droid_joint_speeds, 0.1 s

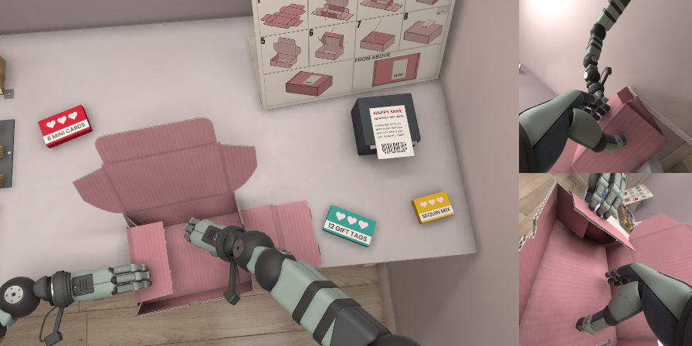R joints 106 20 48 84 16 -13 -75, 563 -33 834, 0 1 -100, 49 87 0, 81, tips 16 -7 103, 18 89 104, 4 85 107, -10 90 102. L joints 96 48 39 91 -33 -39 -96, 492 106 873, 10 -65 -75, -10 75 -66, 48, tips 13 -9 104, 18 -69 106, 4 -71 105, -10 -70 102. Torso joints 685. Base. Camera 453 -122 1785, 26 -2 -97, -6 -100 1

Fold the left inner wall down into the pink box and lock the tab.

[0.18, 0.04, 0.02, 0.08, 0.07, -0.08, 0.07, 0.00, 0.000, 0.000, 0.000, 0.000, 0.000, 0.000, 0.000, 0.000, 0.000, 0.000, 0.000, 0.000, -0.05, 0.05, 0.03, 0.02, -0.06, 0.00, 0.01, 0.60, 0.000, 0.000, 0.000, 0.000, 0.000, 0.000, 0.000, 0.000, 0.000, 0.000, 0.000, 0.000, 0.001, 0.000, 0.000, 0.00]
